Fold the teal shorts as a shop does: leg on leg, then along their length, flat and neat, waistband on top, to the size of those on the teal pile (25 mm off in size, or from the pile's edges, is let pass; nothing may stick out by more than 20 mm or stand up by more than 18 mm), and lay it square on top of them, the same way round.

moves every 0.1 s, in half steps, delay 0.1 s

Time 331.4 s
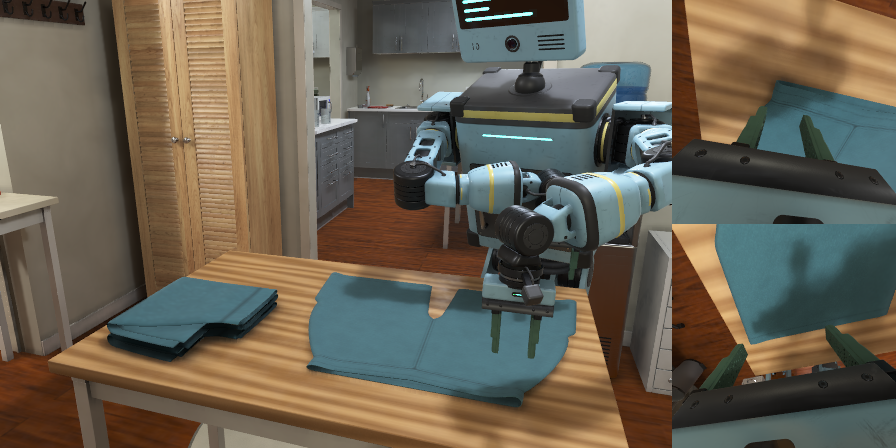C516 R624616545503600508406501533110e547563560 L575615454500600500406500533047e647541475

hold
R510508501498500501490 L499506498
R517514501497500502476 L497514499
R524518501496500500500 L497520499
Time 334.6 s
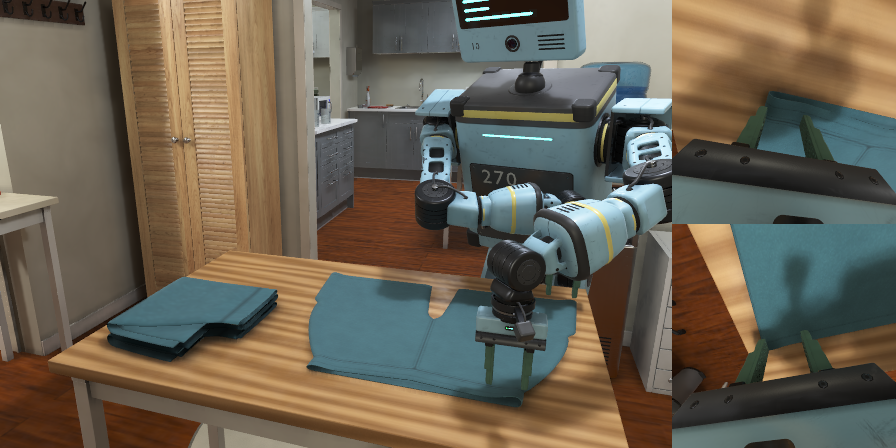C516 R637629546501600501406500533046e560576561 L573630454500600500405500533047e642550478

hold
hold
hold
R500502500
R500508500 L500506500
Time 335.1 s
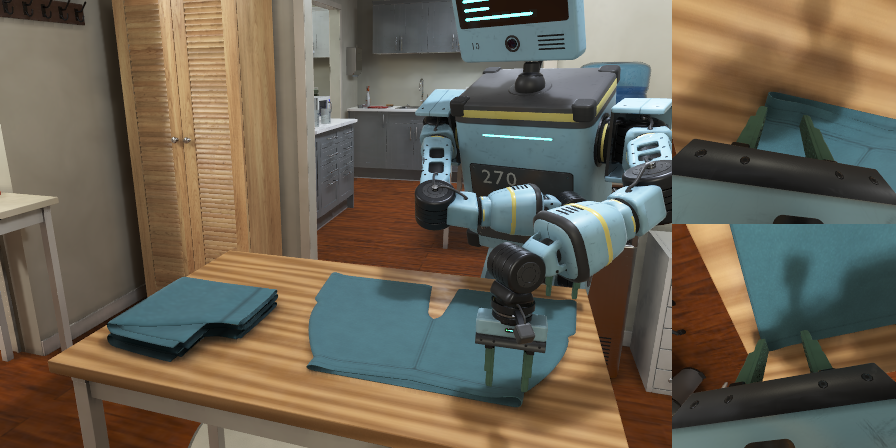C516 R637629546501600501406500533046e560576561 L573630454500600500405500533047e642551478

R503512501 L500510500
R503514501 L500512500
R504512500501500502500 L499512498
R504512500 L500512500
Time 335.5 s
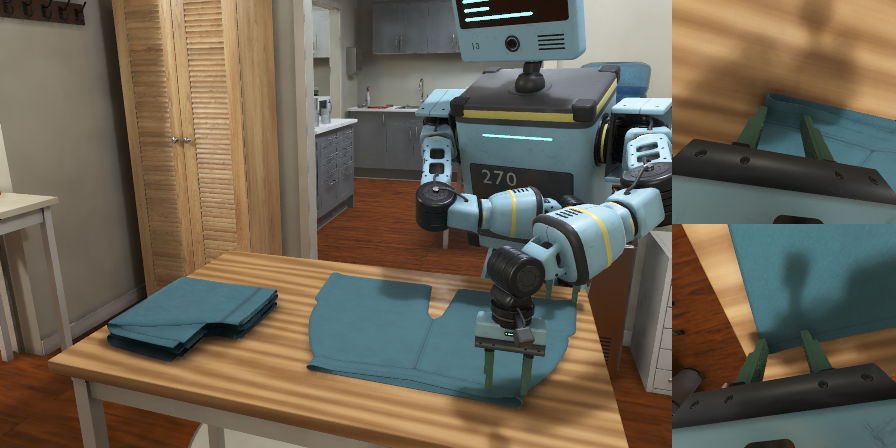C516 R637632546501600501406500533046e561577561 L573632454500600500405500533047e642552479

R503512501 L500510500
R500508500 L500508500
R500506500 L500508500
R500506500 L500506500
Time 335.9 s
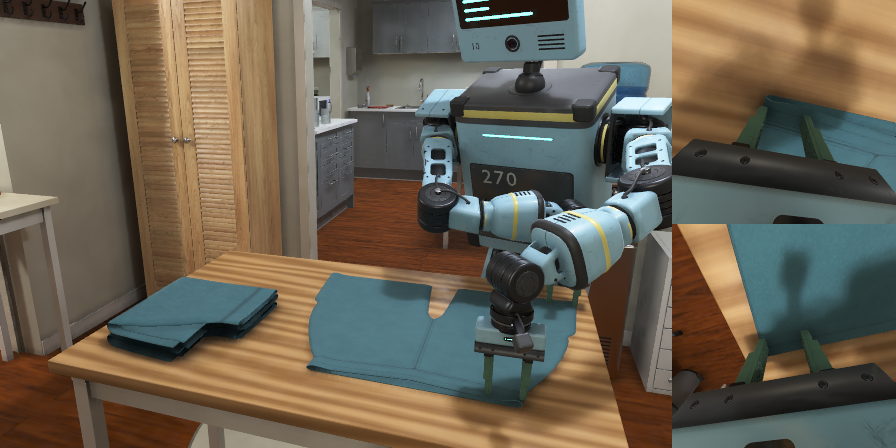C516 R638634546500600502406499533046e562578561 L573634454500600500405500533047e641553479

R500506500 L500506500
R500506500 L500506500
R500506500 L500508500
R500506500
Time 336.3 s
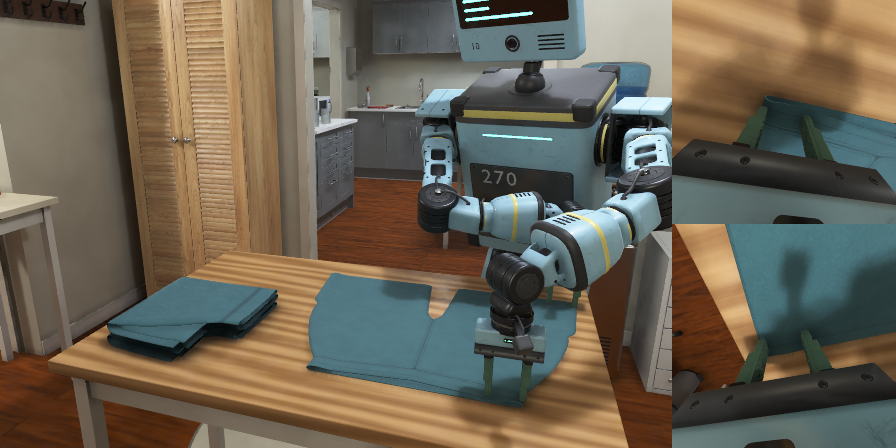C516 R638635546500600502406499533046e562578562 L573635454500600500405500533047e641554480

hold
L500506500
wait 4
R498504501500500500495 L498506501500502500495
R496504500 L497506502
R494504502500500500494 L494506502500500500490
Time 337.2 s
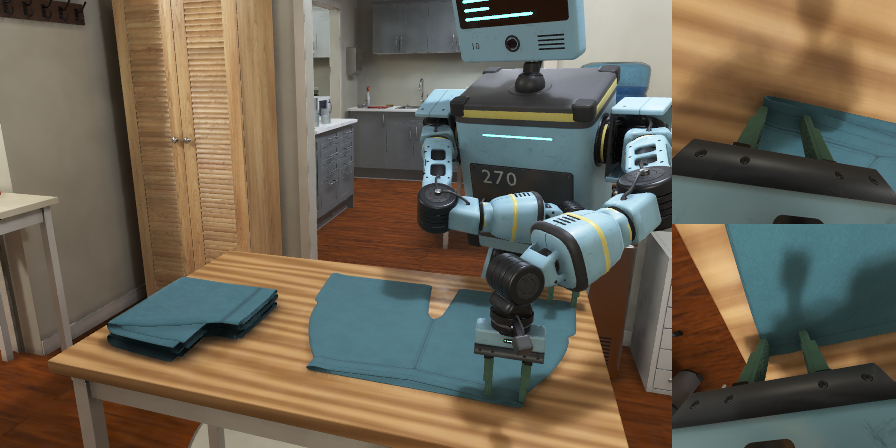C516 R638635546500600501406500533041e562578562 L572635454499600500406499533042e641554480

R492504503 L494506502
R492506503502500499494 L494506502501500497494
R491506501 L492506503
R489506502501500502494 L492506503500500500494
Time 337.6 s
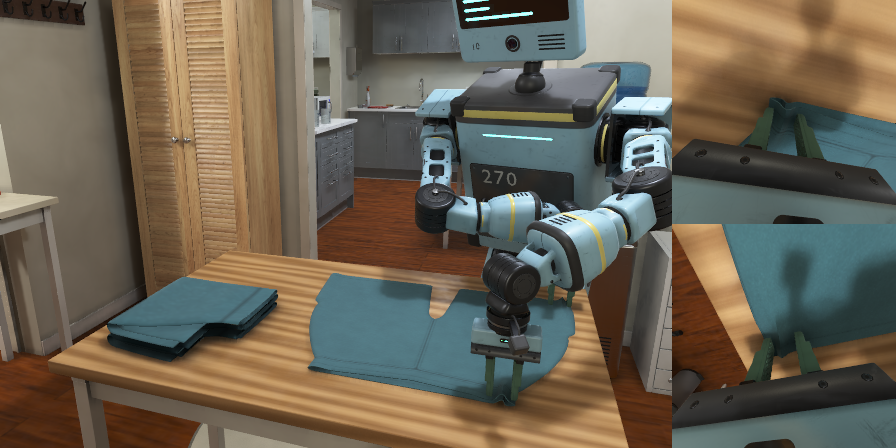C516 R637635546501600501406500533030e561578562 L571635454500600500406500533030e639554481

R491504504 L493508504
R492506503500500500494 L494508502500500500494
R491506504 L492506503
R489506502500500500494 L494506502500500500494
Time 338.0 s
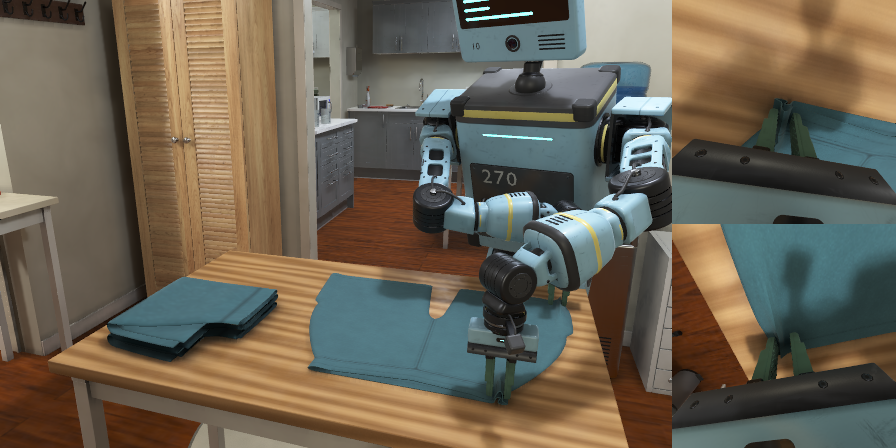C516 R635635547501600501406500533018e559578562 L570635455500600500406500533018e638554481

R489506502 L492508503
R492506503501502502495 L494508502500500500496
R492504503 L494506502
R492506503 L496506500500500500495
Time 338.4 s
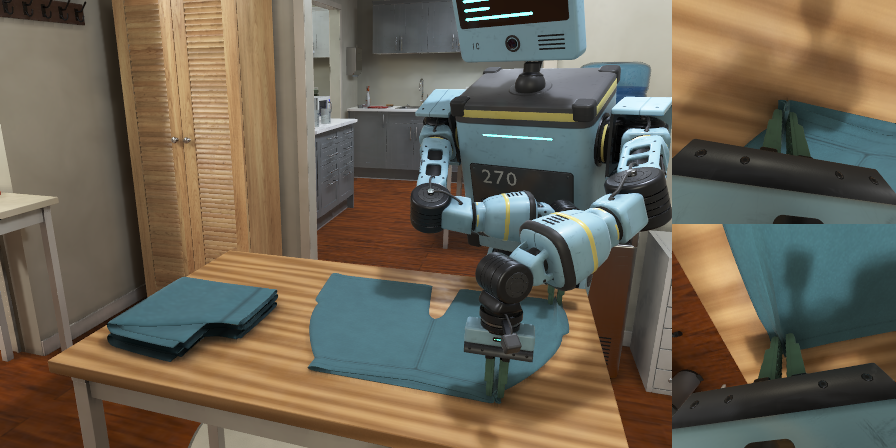C516 R634635547500600501406500533007e558578563 L568635455500600500406500533008e636555482

hold
R496506500
L498508501
hold
L498506501
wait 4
L497508499
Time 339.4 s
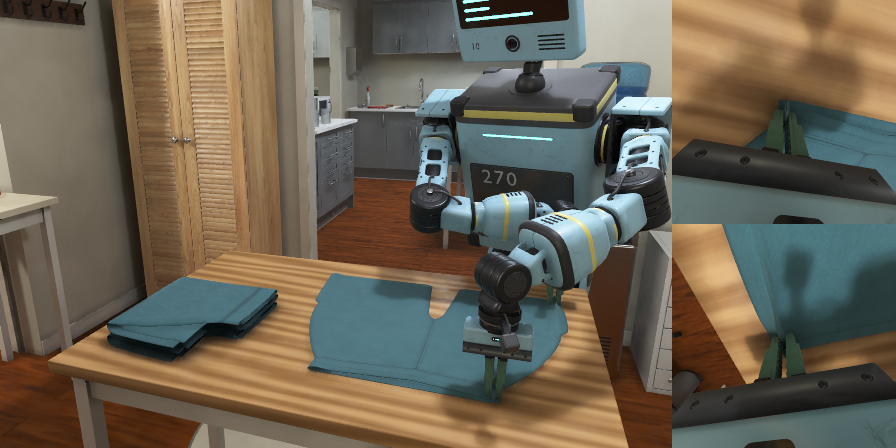C516 R634635547500600501406500533007e557578563 L568635455500600500406500533005e636555482

hold
hold
hold
L500506500
hold
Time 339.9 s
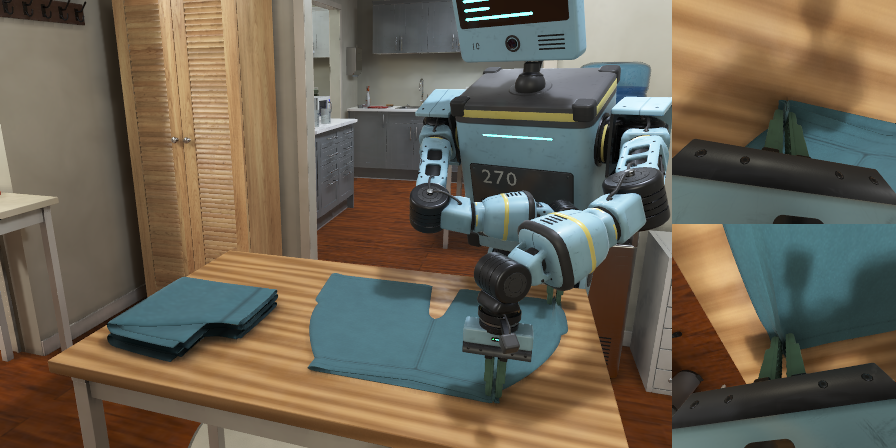C516 R634635547500600501406500533007e557578563 L568635455500600500406500533005e636555483

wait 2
R496504500
L498508501
R497506499
hold
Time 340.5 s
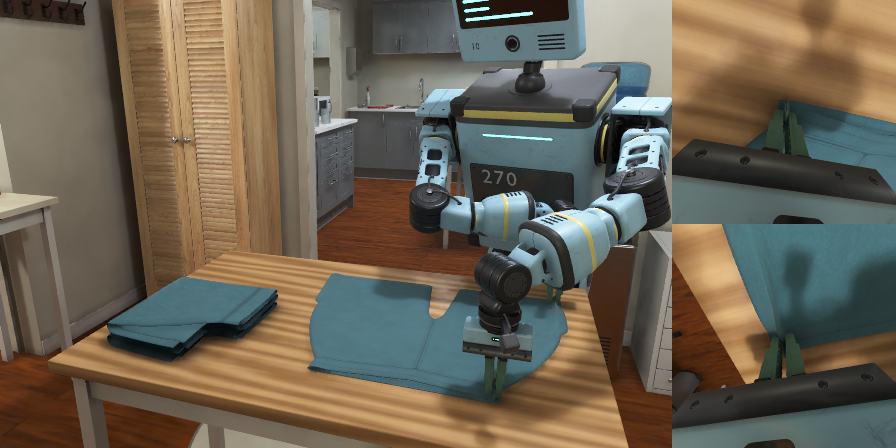C516 R633635547500600501406500533007e557578563 L568635455500600500406500533005e636555482

hold
hold
hold
L500506500
hold
hold
hold
L498508501
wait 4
L500506500
hold
hold
hold
R498504501 L500508500
hold
R497506499500500500495
hold
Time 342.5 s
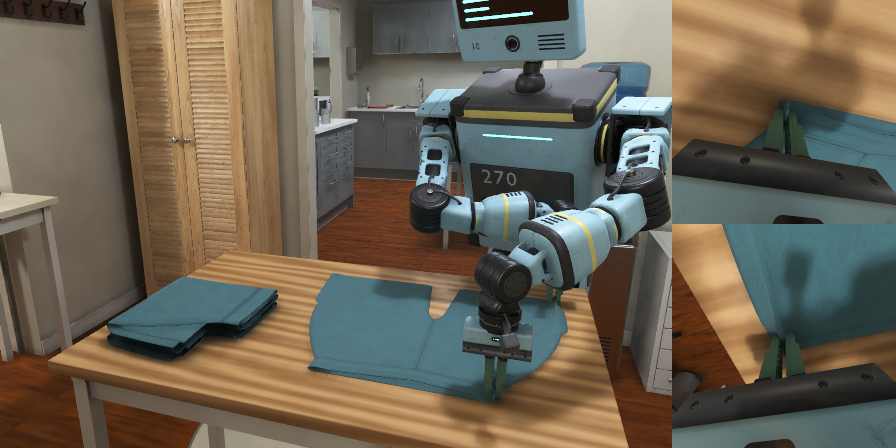C516 R633635547500600501406500533006e557578563 L568635455500600500406500533005e636555482

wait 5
L500506500
hold
hold
R492494503504498500500 L496500500497500499500
R485482507506498498500 L492494503496500500500
R481472507 L489486505496500500500
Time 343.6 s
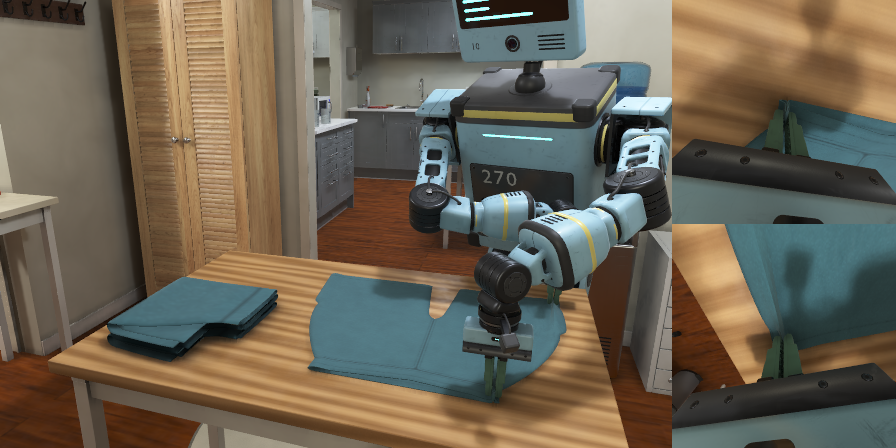C516 R633634547500600502406500533002e557578563 L568635455500600500406500533005e636554482

R479468509504500500500 L489482505494500502500
R478464510506500498500 L488480503494500502500
R477464508506500498500 L488480503494500502500
R474464507506500498500 L484480505494500502500
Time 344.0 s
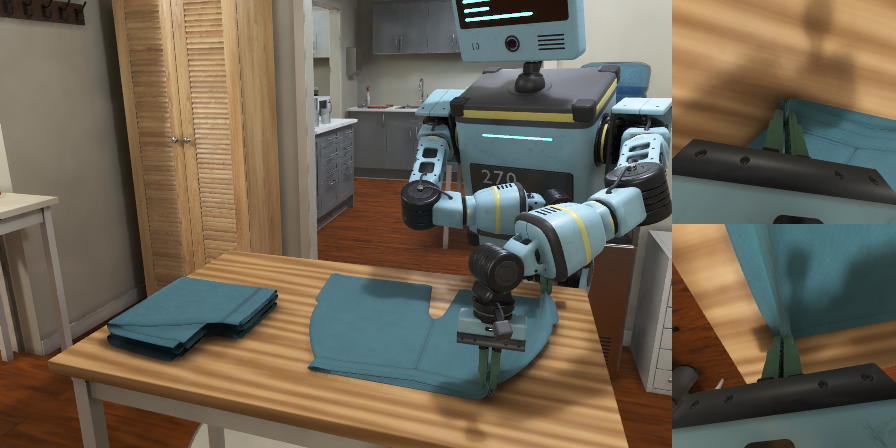C516 R628627549502600506405500533002e552576564 L565631456499600495406501533005e636552482

R473462510505500497500 L484480505492500503500
R470462512506500498500 L484480505493500504500
R470462512508500497500 L484480505493500504500
R469462511508500497500e468478506 L483480504492500503500
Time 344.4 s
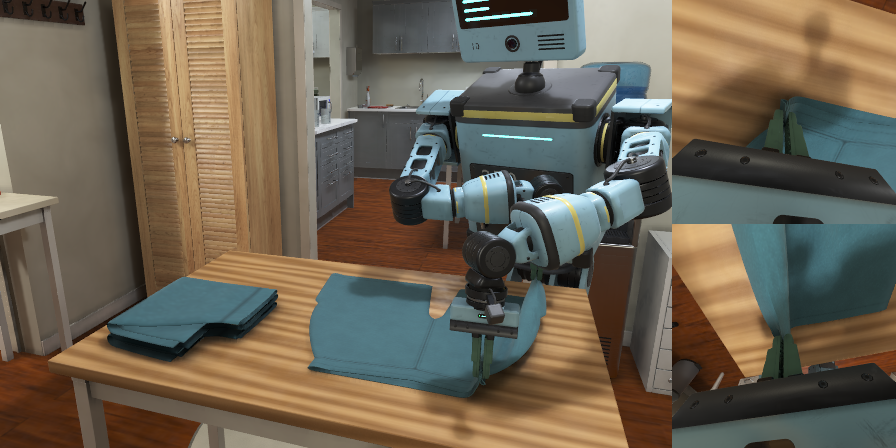C516 R622619551503599510405500533002e546573565 L562627457497599490406501533005e635549482

R469462511508500497500e465464501 L482480505492500503500
R467462512508500497500e462454501 L483482506492500503500
R467462512508500497500e464464507 L483482506491500504500
R467462512508500497500e467474512 L482478505491500504500
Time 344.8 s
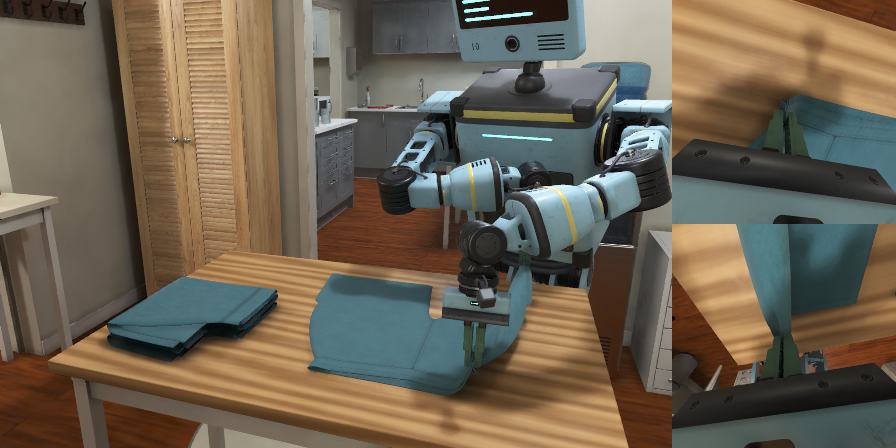C516 R615611554505599515405500533002e538566565 L558623459495599485406500533005e634546482

R467464512508500497500e467468512 L483482506492500503500
R467464512508500497500e464456511 L482482505489500502500
R467464512508500497500e465464513 L480480506491500504500
R465464513508500497500 L481480507491500504500
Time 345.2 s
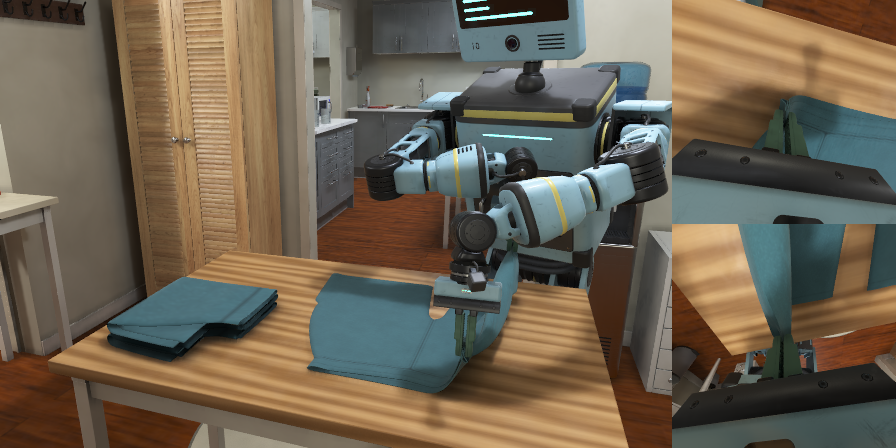C516 R608602556507598521405500533002e530558568 L554618460493597477406501533005e632542483

R465464513508500497500 L483482506491500504500
R465464513508500497500 L480480506491500504500
R464466514508500497500e469468522 L480482506491500504500
R464466514508500497500e466452522 L480482506489500502500
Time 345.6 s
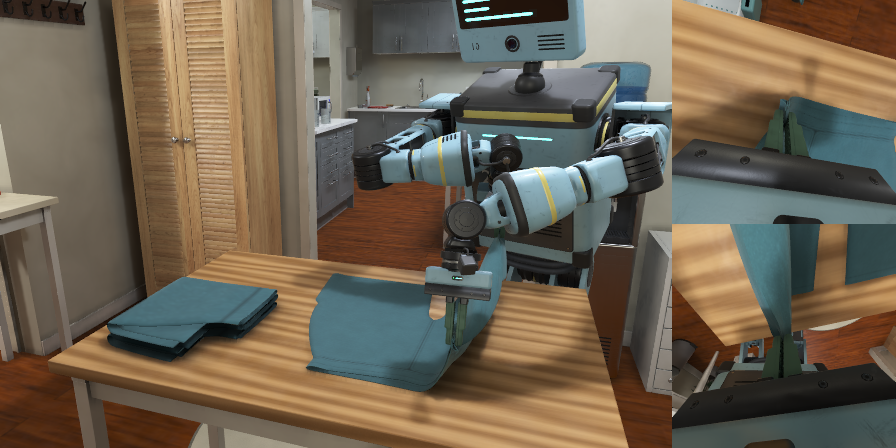C516 R600594559509596526405500533002e523554572 L550613461490595471406500533005e630540484

R464466514509500496500e469462525 L480480506489500502500
R464466514509500496500 L481482507492500503500
R461464513508500497500 L478480507491500504500
R459466514506500498500e472468530 L478484507492500503500
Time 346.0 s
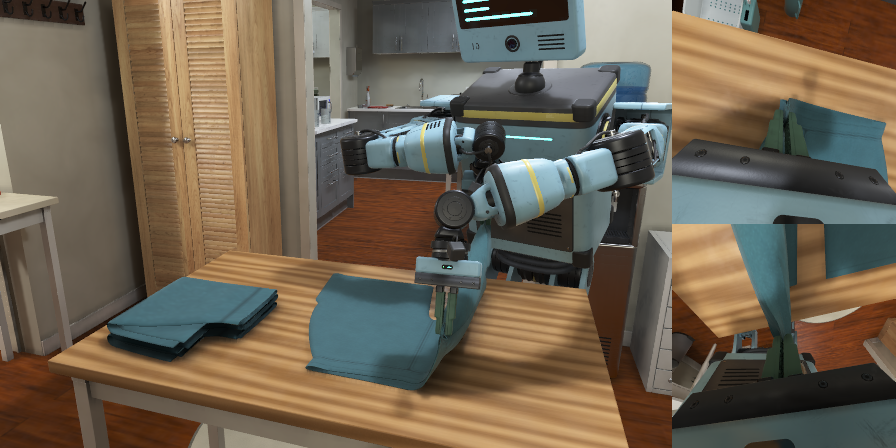C516 R592587562511594532406500533002e516546578 L546609463488593464406501533005e627537486

R459466514506500498500e471454533 L477482505494500502500
R460466516e472462535 L475480506497500502500
R460468516e473474536 L475482506
R458470515e476468540 L477484508
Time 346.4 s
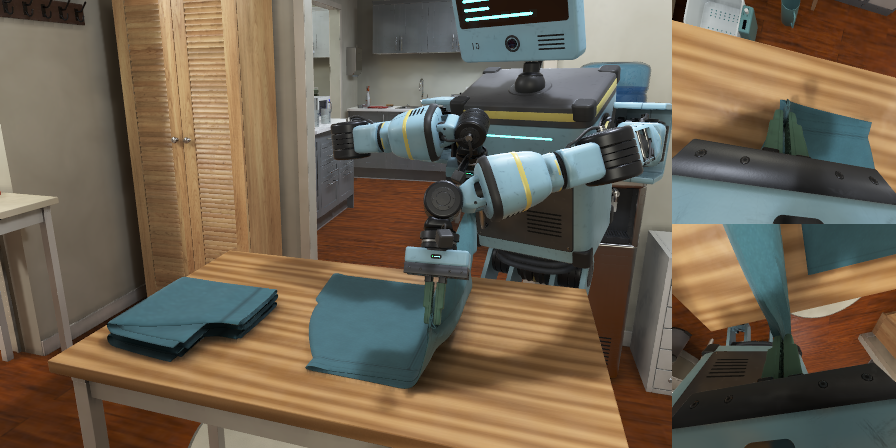C516 R583579565512593535406500533002e510538585 L541605465487591460406501533005e623536489

R458470515e476458544 L477482505
R459472517e478468543 L478486507
R459478517 L478490507
R458492515501500497500 L475496506498500497500
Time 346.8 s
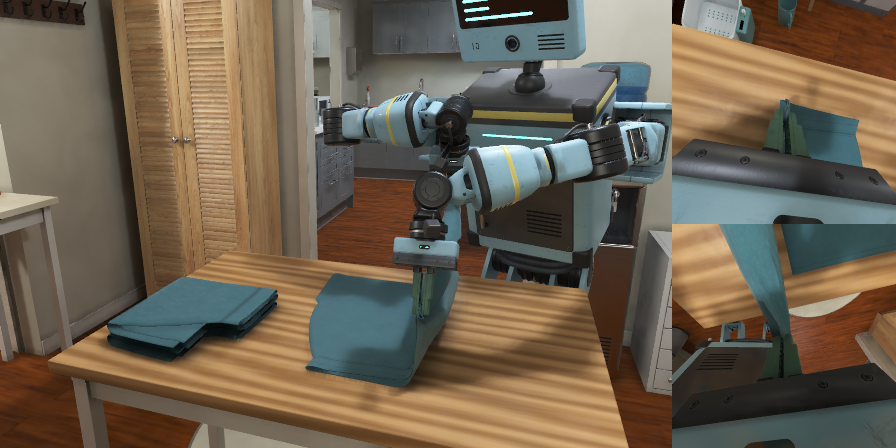C516 R573573568512593535406500533002e504531595 L536602467487591461406500533005e619536492

R459506514498500494500 L476502504496500493500
R464518514497500492500 L479510504495500492500
R468520513497500492500 L481510503495500492500
R472518511499500491500 L483510504496500493500
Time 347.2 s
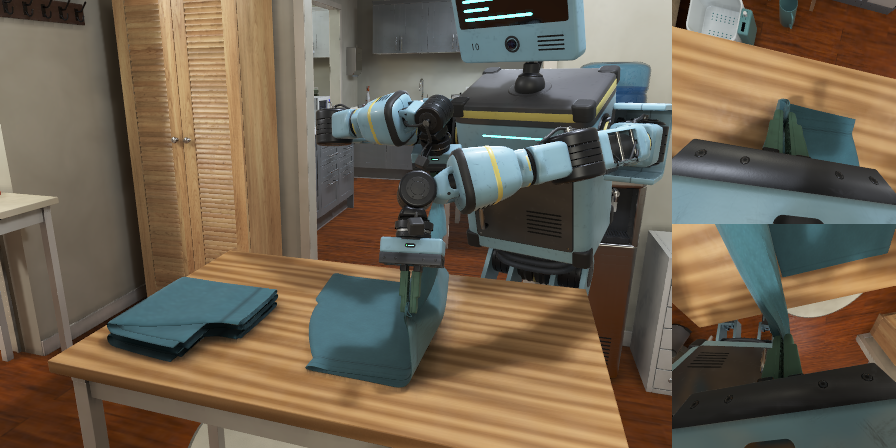C516 R564573571516593534406504533002e499534605 L531602468491591459406505533005e612538500

R478516510500500493500 L488508503497500495500
R487512506500500496500
L497502499497500499500
hold
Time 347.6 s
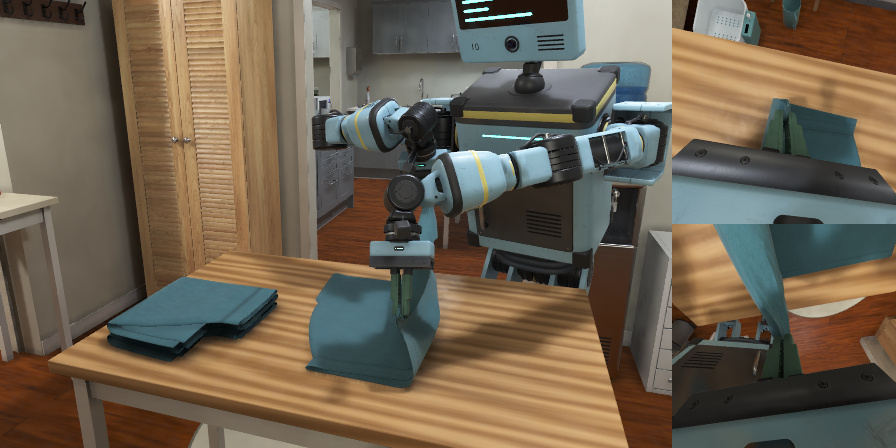C516 R559576573520592532406509533002e497537612 L528604469495591458406509533005e607541507

R502500499 L501500497
hold
hold
hold
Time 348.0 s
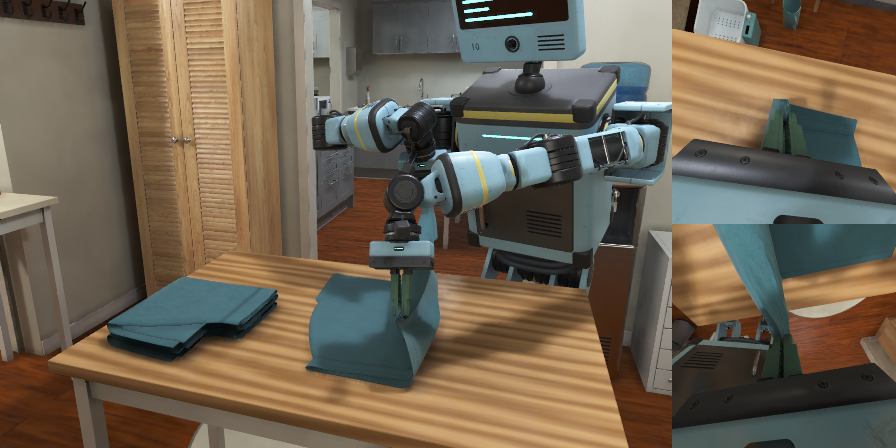C516 R559576573521592532406509533002e497538613 L528604469495590457406510532005e606541507

hold
hold
hold
hold
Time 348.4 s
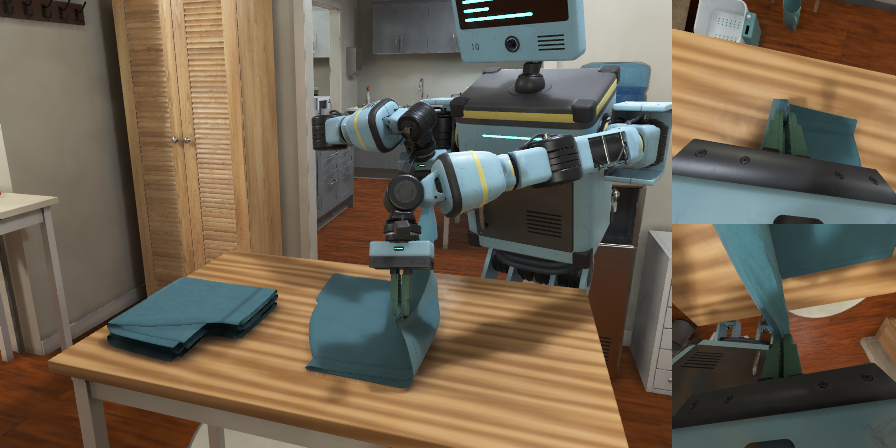C516 R559576573521592532406509533002e497538613 L528604469495590457406510532005e606541507

hold
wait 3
R504500500 L502500496 B500499500
R506500498 L505500497 B500498500
R506500498 L505500497 B501497501
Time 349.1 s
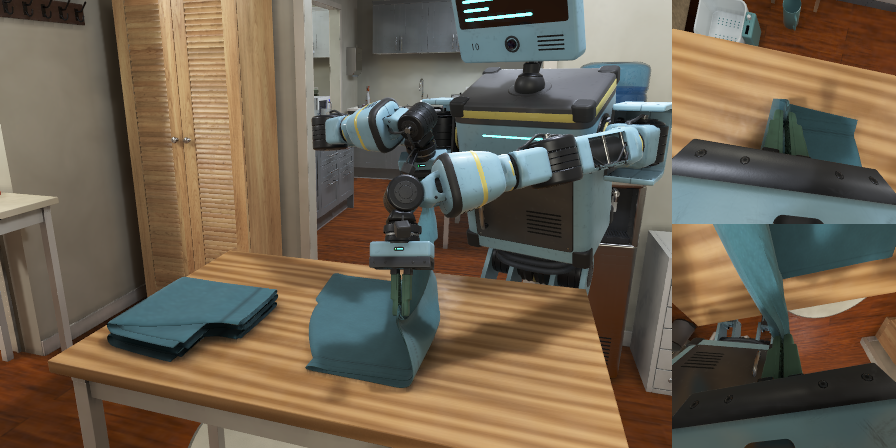C516 R560576573520592532406509533002e497537612 L529604469495590457406510532005e606541507

R508500497 L507500496 B501496501
R509502496 L507500493 B501495500
R511502495 L508500495 B502495500
R512500497 L511498495 B502494501
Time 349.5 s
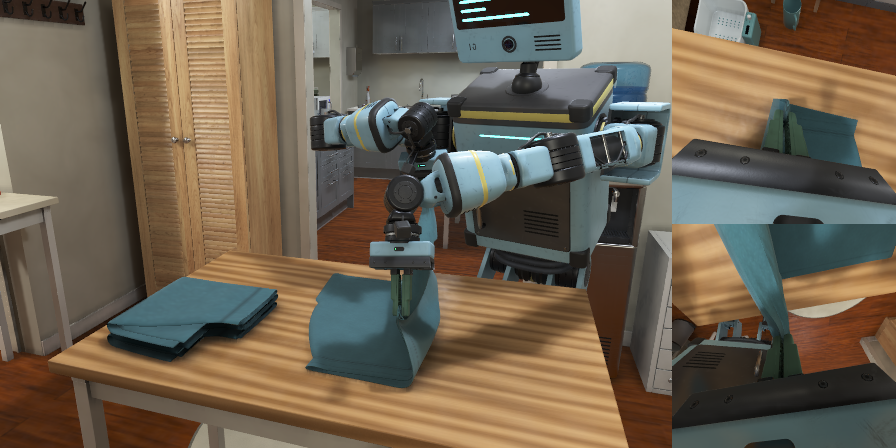C516 R560577573520592532406509532002e496537611 L528604469495590457406510532005e607541505

R515500493 L512500492 B502493501
R516500495 L515502493 B502492501
R516500495 L515500493 B502492501
R517500494 L516500492500502500500 B503491501
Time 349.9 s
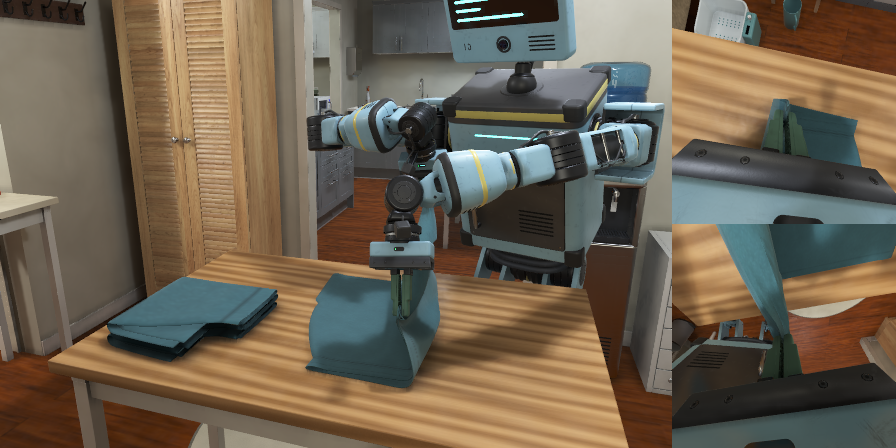C516 R559576573520592532406509532002e494537609 L529604469495590457406510532005e607539503

R522500493 L519500493 B503490501
R521502491500502500500 L519500493 B503490502
R522502493 L519500493 B503489502
R523500492 L521500491 B503488501
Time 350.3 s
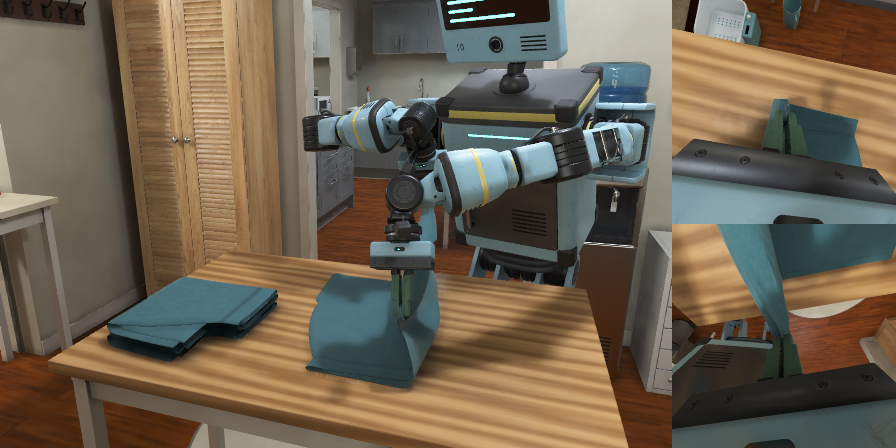C516 R560577573520592532406509532002e491537606 L529604469494590457406510533005e607538500

R525500491 L522500490 B503488501
R525500491 L522500490 B504487502
R527500490 L524500489 B504487502
R525500491500502500500 L524500489499502498500 B504486502
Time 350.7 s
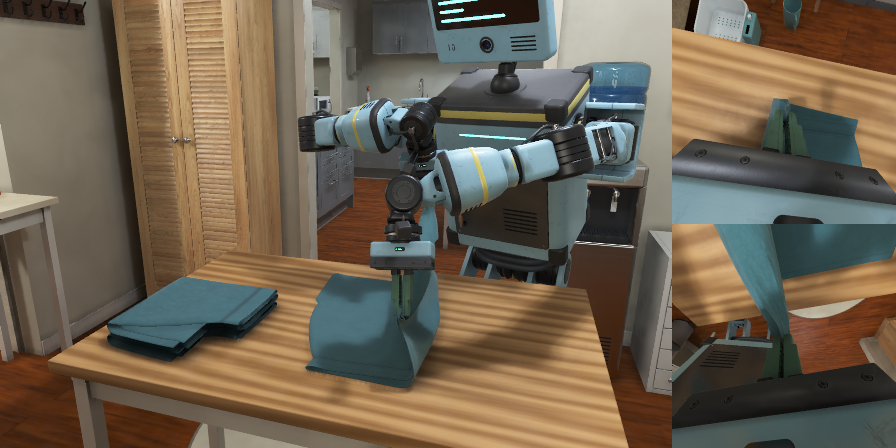C516 R560577573520593532406509532002e488537603 L529604469495590457406510532005e607536498

R527500490 L525500491 B504486501
R528500492 L527500490 B504485501
R530500490 L527500490 B504485502
R530498488 L527500490 B504485502
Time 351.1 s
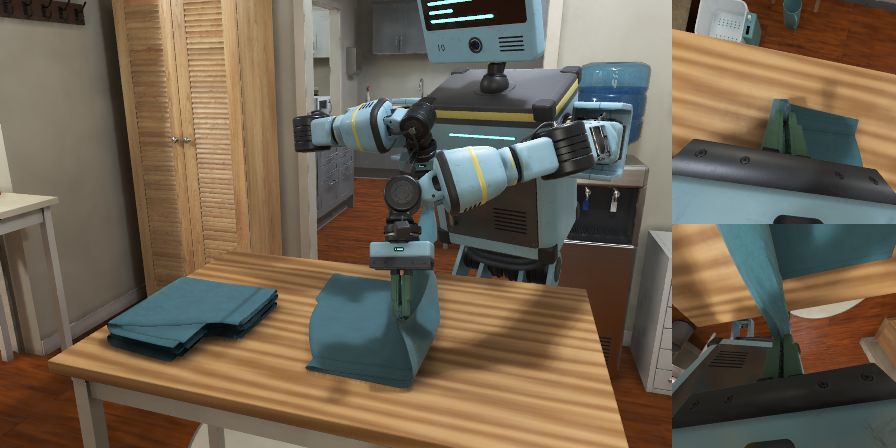C516 R560577573520593532406509532002e485537599 L528604469495590457406510533005e606535497

R530498488502502499500e517492475 L528500489 B505484502
R530500490 L528500489500502500500 B505484502
R528500489 L527500490 B504484502
R531500489 L530502490 B504484502
